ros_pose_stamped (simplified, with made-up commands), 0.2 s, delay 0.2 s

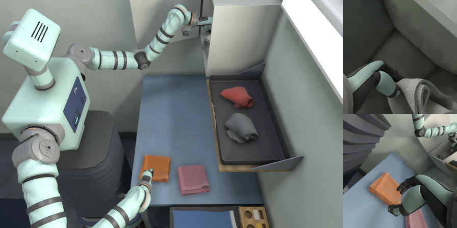R 340 -176 102, 4 20 -98, 18 96 21, 40, tips 13 13 104, 17 65 105, 4 66 105. L 660 382 477, 57 2 -82, -82 -3 -57, 1, tips -1 -29 103, 18 -38 104, 3 -46 109. Base. Camera 468 -588 1072, -2 63 -77, 100 1 -2
right_pose: {position: {x: 0.3405, y: -0.1762, z: 0.1020}, orientation: {x: 0.093, y: 0.990, z: 0.104, w: 0.012}}
right_gripper: {position: 0.0401}
right_thumb: {thumb_x: 0.0128, thumb_y: 0.0128, thumb_z: 0.1043}
right_index: {index_x: 0.0175, index_y: 0.0652, index_z: 0.1052}
right_middle: {middle_x: 0.0037, middle_y: 0.0659, middle_z: 0.1052}
left_pose: {position: {x: 0.6600, y: 0.3821, z: 0.4771}, orientation: {x: -0.688, y: 0.661, z: -0.207, w: 0.217}}
left_gripper: {position: 0.0008}
left_thumb: {thumb_x: -0.0012, thumb_y: -0.0290, thumb_z: 0.1027}
left_index: {index_x: 0.0177, index_y: -0.0383, index_z: 0.1042}
left_middle: {middle_x: 0.0029, middle_y: -0.0464, middle_z: 0.1087}
base: {forward: 0.0000, left: 0.0000, turn_left: 0.000}

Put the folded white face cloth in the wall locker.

right_pose: {position: {x: 0.3404, y: -0.1764, z: 0.1019}, orientation: {x: 0.092, y: 0.990, z: 0.103, w: 0.012}}
right_gripper: {position: 0.0400}
right_thumb: {thumb_x: 0.0127, thumb_y: 0.0129, thumb_z: 0.1043}
right_index: {index_x: 0.0176, index_y: 0.0654, index_z: 0.1049}
right_middle: {middle_x: 0.0039, middle_y: 0.0663, middle_z: 0.1051}
left_pose: {position: {x: 0.6835, y: 0.3836, z: 0.4638}, orientation: {x: -0.688, y: 0.660, z: -0.208, w: 0.218}}
left_gripper: {position: 0.0001}
left_thumb: {thumb_x: 0.0152, thumb_y: -0.0576, thumb_z: 0.0914}
left_index: {index_x: 0.0157, index_y: -0.0239, index_z: 0.0965}
left_middle: {middle_x: 0.0046, middle_y: -0.0291, middle_z: 0.0994}
